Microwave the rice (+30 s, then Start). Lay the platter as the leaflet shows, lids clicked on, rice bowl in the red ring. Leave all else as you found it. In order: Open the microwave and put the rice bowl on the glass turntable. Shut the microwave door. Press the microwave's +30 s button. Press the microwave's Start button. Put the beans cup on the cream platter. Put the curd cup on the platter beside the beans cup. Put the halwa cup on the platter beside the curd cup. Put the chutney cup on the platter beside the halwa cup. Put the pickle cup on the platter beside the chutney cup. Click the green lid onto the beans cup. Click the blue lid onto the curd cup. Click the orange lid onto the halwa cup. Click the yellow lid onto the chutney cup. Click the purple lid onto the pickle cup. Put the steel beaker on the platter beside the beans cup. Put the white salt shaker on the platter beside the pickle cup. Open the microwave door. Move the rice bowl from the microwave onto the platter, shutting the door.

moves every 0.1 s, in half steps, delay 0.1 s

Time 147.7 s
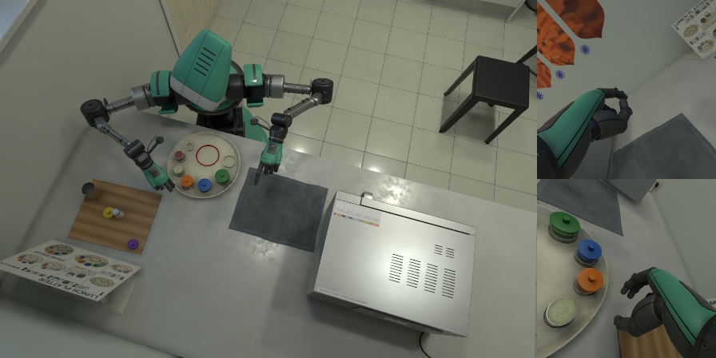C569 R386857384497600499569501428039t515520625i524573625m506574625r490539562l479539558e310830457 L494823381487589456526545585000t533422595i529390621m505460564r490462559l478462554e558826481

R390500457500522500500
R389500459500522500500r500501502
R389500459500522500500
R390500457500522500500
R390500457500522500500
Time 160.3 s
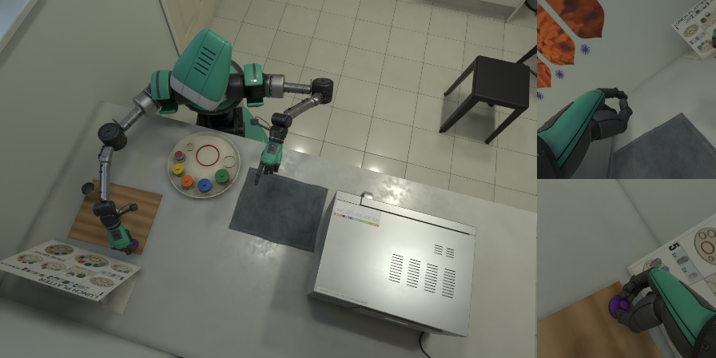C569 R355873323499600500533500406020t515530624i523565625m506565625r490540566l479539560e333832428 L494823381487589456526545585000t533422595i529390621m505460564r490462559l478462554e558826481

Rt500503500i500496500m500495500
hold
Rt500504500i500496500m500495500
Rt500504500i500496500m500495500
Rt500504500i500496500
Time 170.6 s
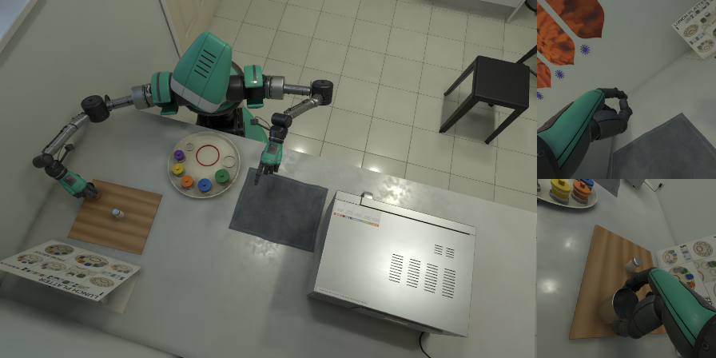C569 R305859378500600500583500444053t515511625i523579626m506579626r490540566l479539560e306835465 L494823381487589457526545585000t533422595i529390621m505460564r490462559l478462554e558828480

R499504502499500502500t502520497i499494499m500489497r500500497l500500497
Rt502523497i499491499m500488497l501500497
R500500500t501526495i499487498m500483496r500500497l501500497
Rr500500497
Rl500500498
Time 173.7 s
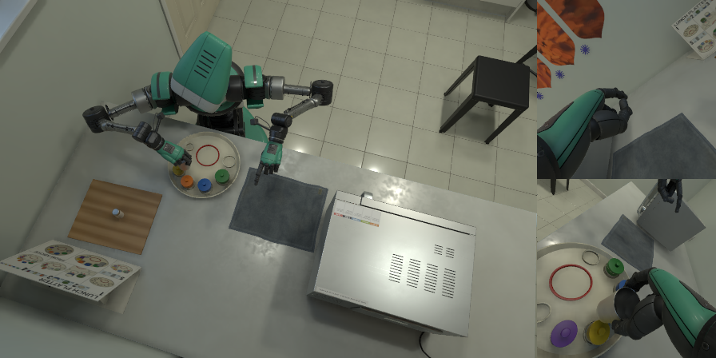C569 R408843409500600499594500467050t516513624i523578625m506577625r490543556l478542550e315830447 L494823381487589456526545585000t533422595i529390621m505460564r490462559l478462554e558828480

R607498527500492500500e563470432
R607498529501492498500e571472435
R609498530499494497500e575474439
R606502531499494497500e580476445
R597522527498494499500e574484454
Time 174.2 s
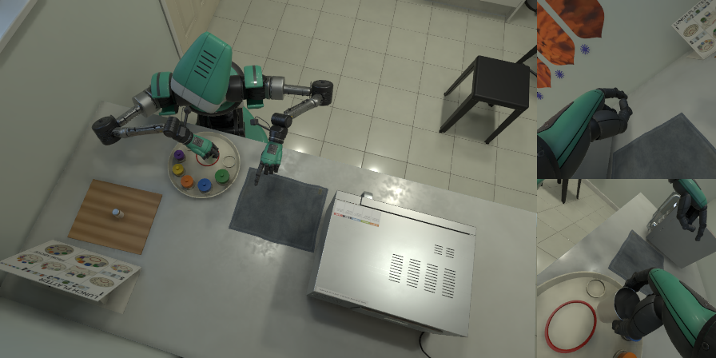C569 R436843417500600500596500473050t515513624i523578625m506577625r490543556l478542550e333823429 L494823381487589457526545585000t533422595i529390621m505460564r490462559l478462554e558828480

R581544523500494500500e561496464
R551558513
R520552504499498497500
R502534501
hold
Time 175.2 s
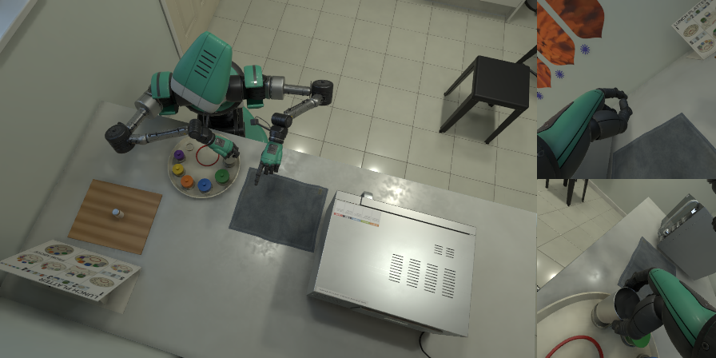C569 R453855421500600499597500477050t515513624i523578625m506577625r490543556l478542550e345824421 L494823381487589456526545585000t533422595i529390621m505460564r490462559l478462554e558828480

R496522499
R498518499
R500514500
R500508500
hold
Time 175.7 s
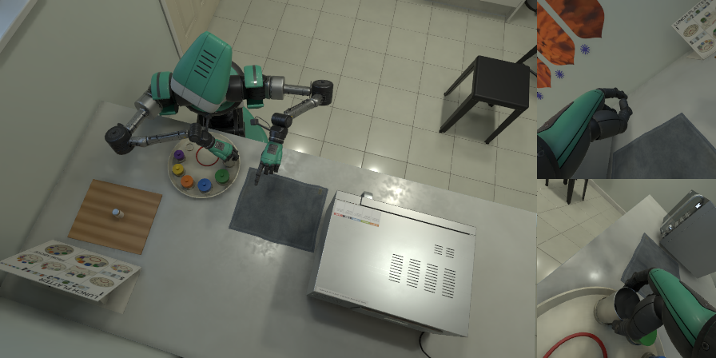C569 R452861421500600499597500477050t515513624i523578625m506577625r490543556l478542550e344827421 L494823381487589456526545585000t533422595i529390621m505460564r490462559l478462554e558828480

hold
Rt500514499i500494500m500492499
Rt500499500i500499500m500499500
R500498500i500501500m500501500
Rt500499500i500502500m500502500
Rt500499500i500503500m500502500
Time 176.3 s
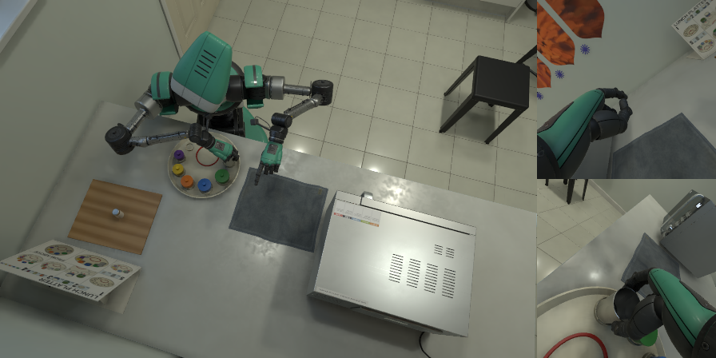C569 R452861421500600499597500477054t515510625i524579625m506579625r490543556l478542550e344827421 L494823381487589456526545585000t533422595i529390621m505460564r490462559l478462554e558828480

R499492502t500498500i500503500m500503500
R497468501t500493500i500508500m500509500r500498504l500498503
R491442496i500508500m500509500l500499503e497472507
R465434480500504500500r500498507l501498506
R434440465500508500500t500499500l501499503
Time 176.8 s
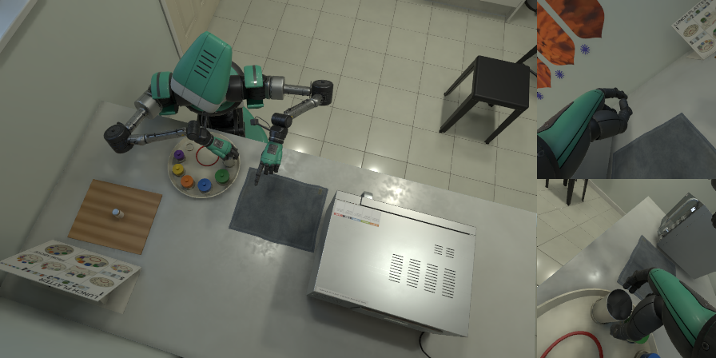C569 R451854420500600499597500477069t515504625i524588625m506588625r490541559l478541553e344824422 L494823381487589456526545585000t533422595i529390621m505460564r490462559l478462554e558828480

R409466453502510501500l501498503
R398486447502512501500r500500502l501499503
R395500444500512500500r500500502
R395500446499512502500r500500502l500500502e438520555
R396500446499512502500r500500502e446510556
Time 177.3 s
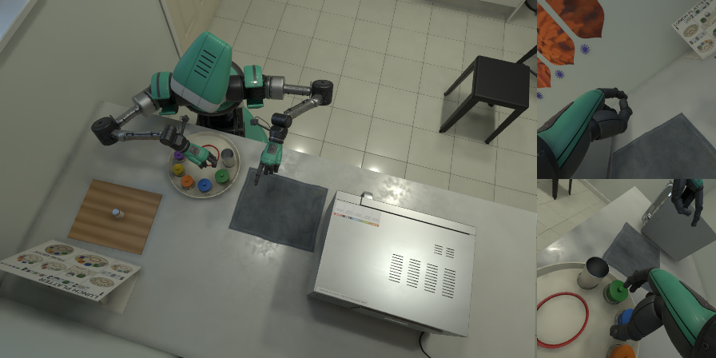C569 R427848407501600499595499468070t515504625i524589625m506589625r490541564l479539558e328827432 L494823381487589457526545585000t533422595i529390621m505460564r490462559l478462554e558828480

R396500446501512503500l500500501
R395500444502512501500
R395500444500512500500
R396500446499512502500
R396500446499512502500
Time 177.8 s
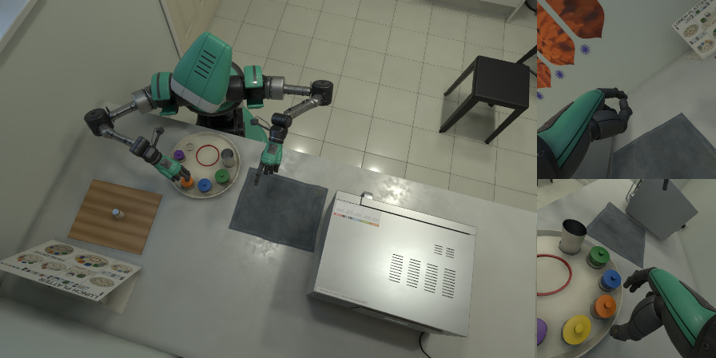C569 R401848392501600500591499458070t515504625i524589625m506589625r490541566l479539559e316831446 L494823381487589456526545585000t533422595i529390621m505460564r490462559l478462554e558828480

R396500446499512502500
R395500446499512502500e485502526
R395500446501512503500e491498518
R396500446501512503500e497498507
R396502446499512502500
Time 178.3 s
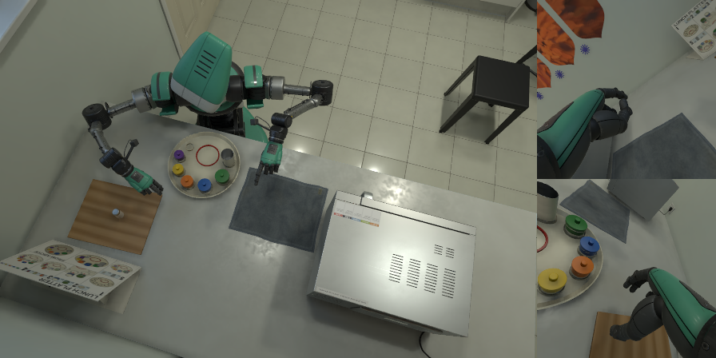C569 R374848377500600500586500448070t515504625i524589625m506589625r490541566l479539559e311833452 L494823381487589456526545585000t533422595i529390621m505460564r490462559l478462554e558828480

R396500446499512502500
R396500448500512500500
R396500446500512500500
R396500446499512502500
R404504449499512502500e516490470
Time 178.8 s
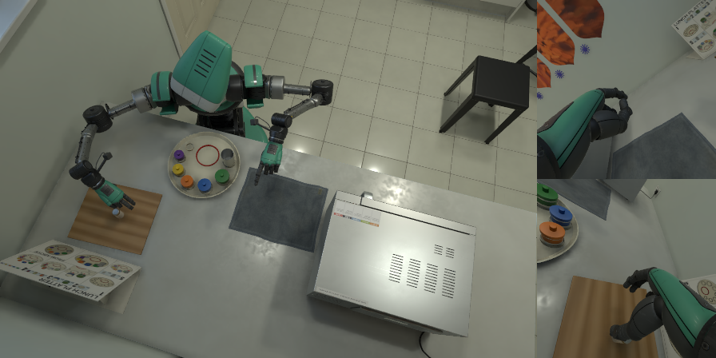C569 R348848363501600501580500440070t515504625i524589625m506589625r490541566l479539559e312833451 L494823381487589456526545585000t533422595i529390621m505460564r490462559l478462554e558827481

R430518464499510502500e510496485
R461532478e503504497
R484524492
hold
hold
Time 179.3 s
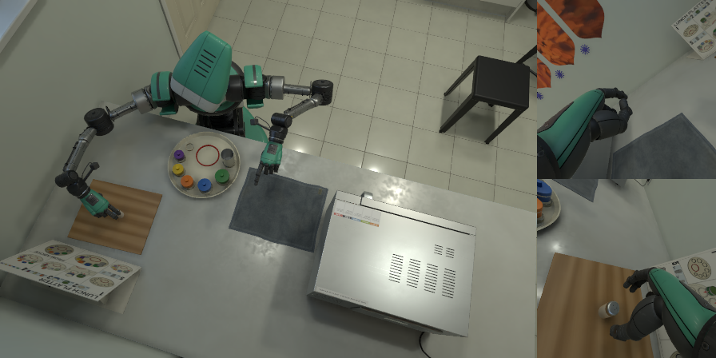C569 R335853355501600501577500436070t515504625i524589625m506589625r490541566l479539559e315833447 L494823381487589456526545585000t533422595i529390621m505460564r490462559l478462554e558827480

hold
hold
R503510499499500502500t500502500i500496500m500497500
R503524497t500507500i500491500m500492500
R503536497t500511500i500487500m500488500
R503538499t500511500i500487500m500488500
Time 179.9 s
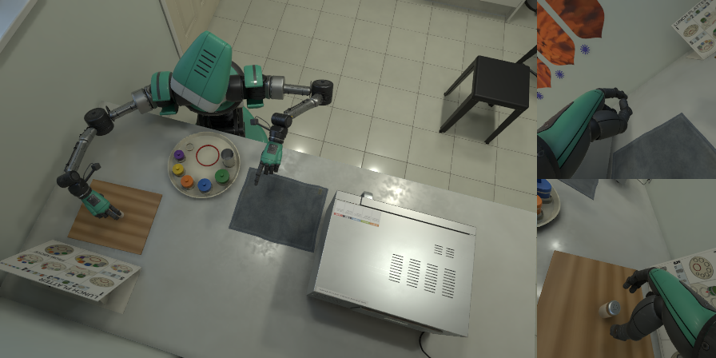C569 R335855355499600500576501436065t515506625i524586625m506586625r490541566l479539559e314834447 L494823381487589456526545585000t533422595i529390621m505460564r490462559l478462554e558828481

R502538501t500510500i500488500m500488500
R499536502t500510500i500488500m500488500
R499532502t500510500i500489500m500488500
R500526500t500510500i500495500m500495500
R500518500t500510500i500495500m500495500
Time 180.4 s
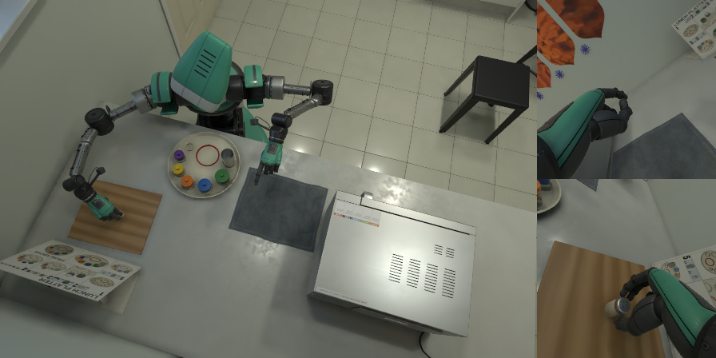C569 R336865355500600500576501436030t515522625i524567625m506567626r490541566l479539559e313836449 L494823381487589456526545585000t533422595i529390621m505460564r490462559l478462554e558828481

R499514502t500507498i499496499m500496498r500500499l500501499
Rt501516495i498491497m500491496r500500497l500501498
Rt502524491i498487495m500487494l501500497
R498506499i498488496m500488495r500500497l501500497
Rt503525492i498487496m499487495r500500497
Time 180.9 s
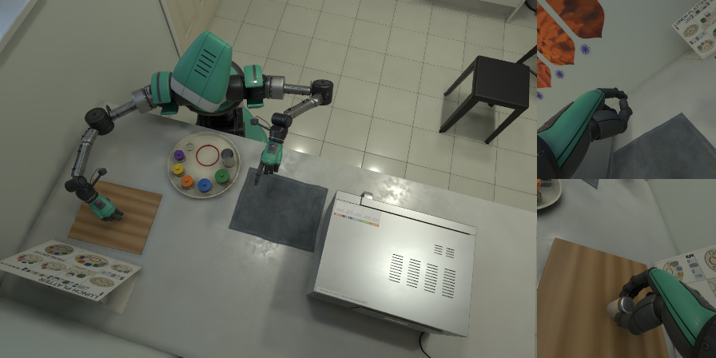C569 R336867355500600500577500436024t515525624i524564625m506565625r490541564l479539558e313837450 L494823381487589456526545585000t533422595i529390621m505460564r490462559l478462554e558828481

Rr500500497l501500498
Rt502525492r500500497l500500498
hold
R497500501m500488496r500500497l500500498
R499472502
R504440506500498500500
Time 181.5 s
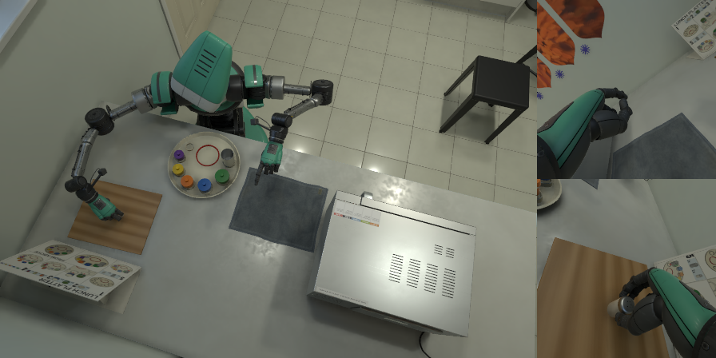C569 R336867355500600500577500436024t515525624i524564625m505565625r490540559l479539554e313837450 L494823381487589456526545585000t533422595i529390621m505460564r490462559l478462554e558828481

R523416524498488499500m500487495r499501498l500501499
R542418547498478499500
R557444568500468500500
R566476578502462501500r500502499l500501499e484492530
R570494584502458501500
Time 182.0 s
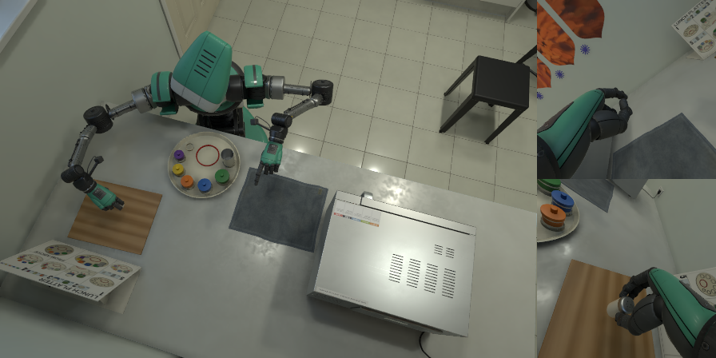C569 R343851363500600499585500447024t515525624i524564625m506564625r490541557l479540552e312834451 L494823381487589456526545585000t533422595i529390621m505460564r490462559l478462554e558827480

R570498584501458498500
R571498586501458498500
R571500586503458499500
R572498584503458499500
R572498584501458498500
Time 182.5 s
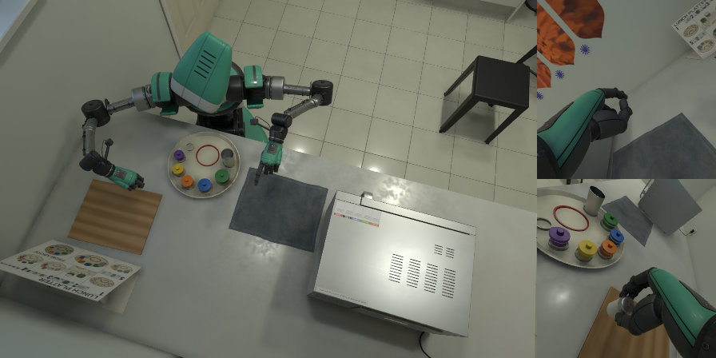C569 R360850385499600499598501481024t515525624i524564625m506564625r490543556l478541551e308834459 L494823381487589456526545585000t533422595i529390621m505460564r490462559l478462554e558828480

R572500584501458498500
R572500584503458499500
R570500584503458499500
R572498584501460498500
R571498586501460498500
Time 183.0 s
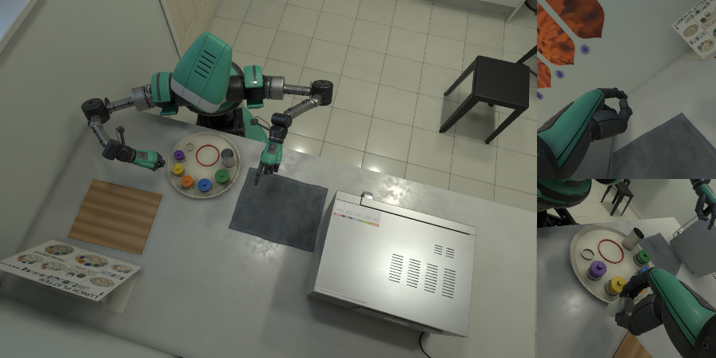C569 R378850407499600499598501517024t515525624i524564625m506564625r490543556l478541551e308835461 L494823381487589456526545585000t533422595i529390621m505460564r490462559l478462554e558828480

R571500586503458499500e508492480
R572500584503458499500
R572502584501458498500
R569522581503460499500
R560542571503466499500
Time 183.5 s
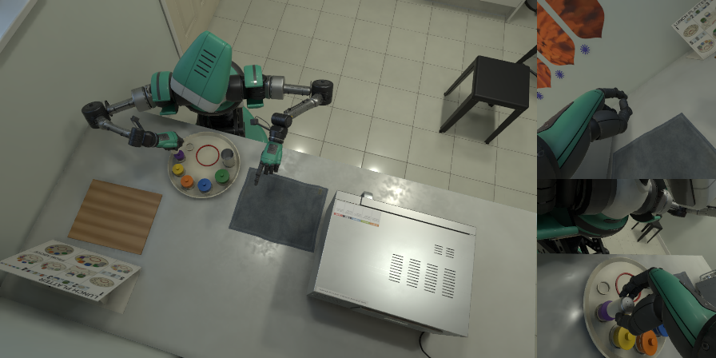C569 R395850429500600498586501551024t515525624i524564625m506564625r490543556l478541551e310833455 L494823381487589457526545585000t533422595i529390621m505460564r490462559l478462554e558827480

R540554546503478499500
R517556522501490498500
R503538508
hold
hold
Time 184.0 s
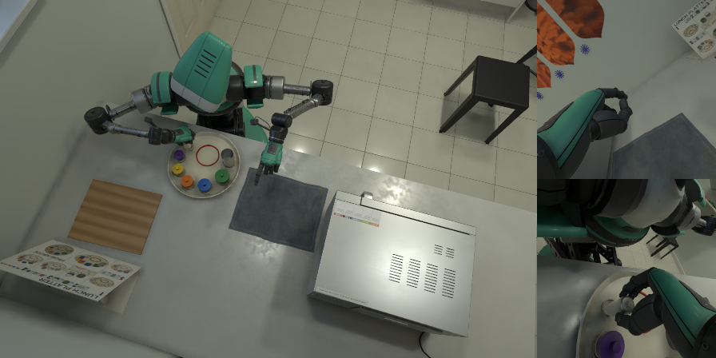C569 R403862439500600499576500565024t515525624i524564625m506564625r490543556l478541551e312836451 L494823381487589457526545585000t533422595i529390621m505460564r490462559l478462554e558828480

hold
R505510504
R510522508e500498500
R510524508
R505520504
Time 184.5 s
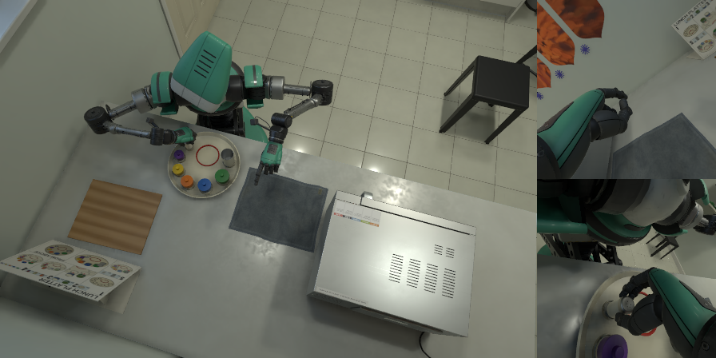C569 R404865440500600500576500565024t515525624i524564625m506564625r490543556l478541551e312836451 L494823381487589456526545585000t533422595i529390621m505460564r490462559l478462554e558828480

R502518501
R499516502
hold
R500504500
hold
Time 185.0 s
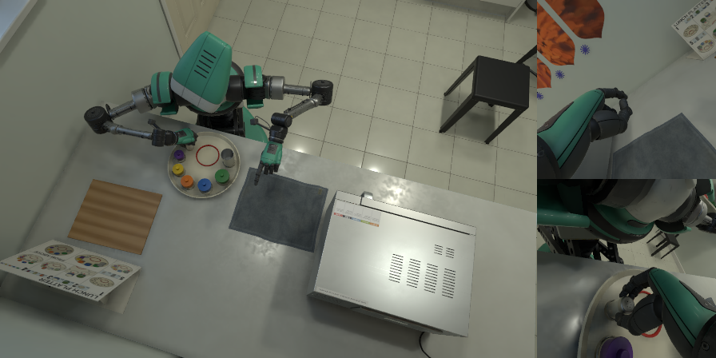C569 R405868441500600499576500565024t515525624i524564625m506564625r490543556l478541551e312837451 L494823381487589456526545585000t533422595i529390621m505460564r490462559l478462554e558828480

hold
Rt501519495i499490498m500491497l500501500
R500502500t500507499i500497499m500497499l500501500
Rt500499500i500501500m500501500l500499500
Rt500499500i499502500m500501500l500499500
R500502500t500499500i499502500m500502500
R500494500t500498500i500502500m500502500
R500472500t500495500i500507500m500507500r500499501l501500501
R499448497t500493500i500509500m500509500r500500503l501498503
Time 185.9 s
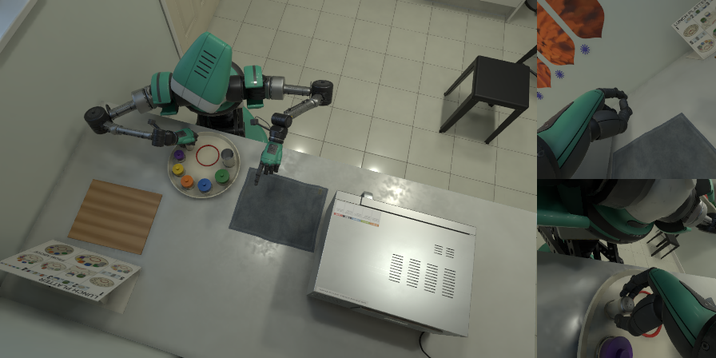C569 R405867441500600500576500565030t515522624i524567625m506567625r490543556l478541551e312837451 L494823381487589456526545585000t533422595i529390621m505460564r490462559l478462554e558828480

R492426493500508500500t500496500r500499504l501499505
R485416483500516500500r500497504
R474430473500526500500r500498506l500500502
R466452465502532501500t500501500l500500502
R462466461502536501500
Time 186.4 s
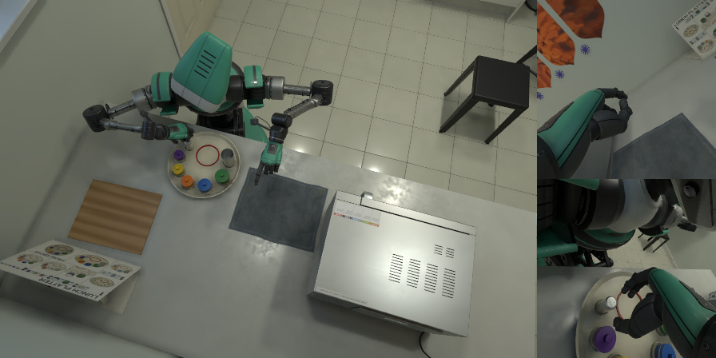C569 R401850436500600499584500554044t515517624i523575625m506576625r490540563l478540556e312833451 L494823381487589456526545585000t533422595i529390621m505460564r490462559l478462554e558828480

R460468460502536501500r500500502
R462468461500536500500l501500502
R462468461500536500500
R462468461500536500500r500500501
R462468461500536500500l500500501
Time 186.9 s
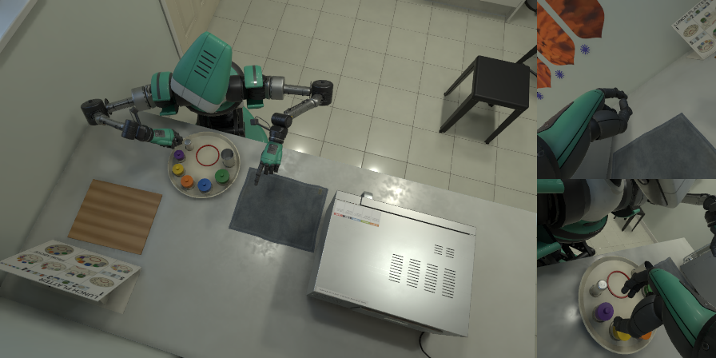C569 R391842426500600500597500524043t515518624i523575625m506576625r490540566l479539559e308833459 L494823381487589456526545585000t533422595i529390621m505460564r490462559l478462554e558828480

R463468462499536502500
R465468463499534502500
R471474469500528500500
R478482479500520500500e497494507
R489490489500512500500e498494506
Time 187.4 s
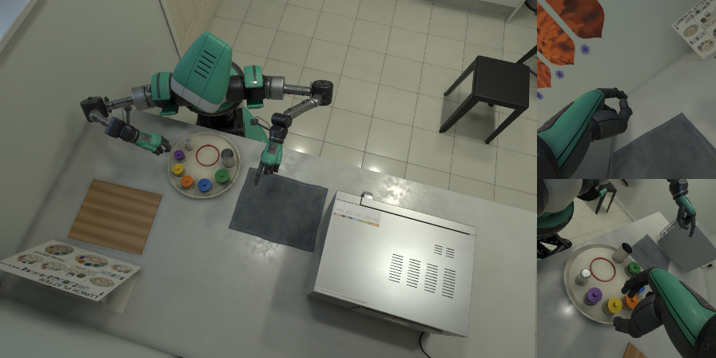C569 R383835416500600500600500496043t515518624i523575625m506576625r490540566l479539559e307832462 L494823381487589456526545585000t533422595i529390621m505460564r490462559l478462554e558828480

Re499496502
hold
hold
hold
B500504502
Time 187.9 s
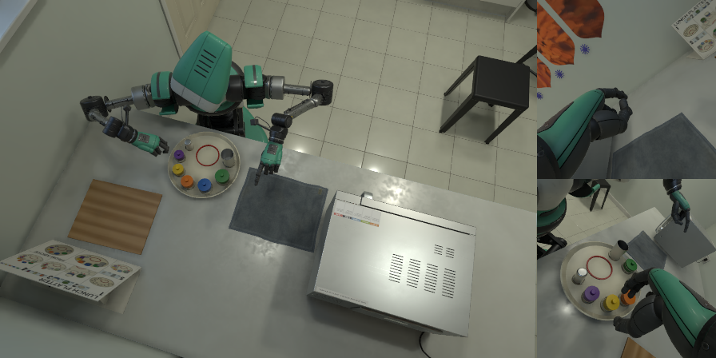C569 R382834416500600500600500492043t515518624i523575625m506576625r490540566l479539559e307831463 L494823381487589457526545585000t533422595i529390621m505460564r490462559l478462554e558827481

B501512505
B502522508
B503531512
B503539515
B504547518
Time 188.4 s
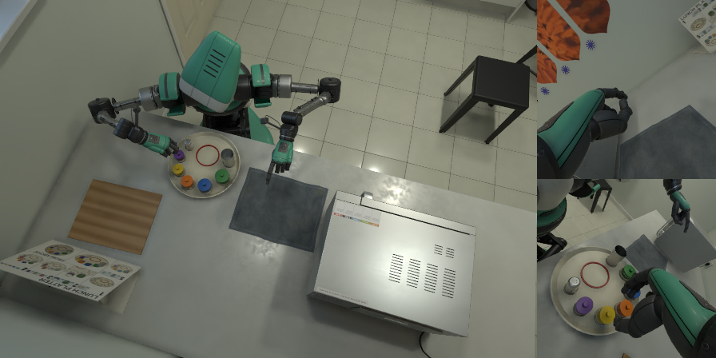C569 R395834414500600500600500495043t515518624i523575625m506576625r490540566l479539559e317831460 L508823383488589456524545586000t533422595i529390621m505460564r490462559l478462554e567827483

B504554521
B504560523
B505565525
B505569527
B505572528
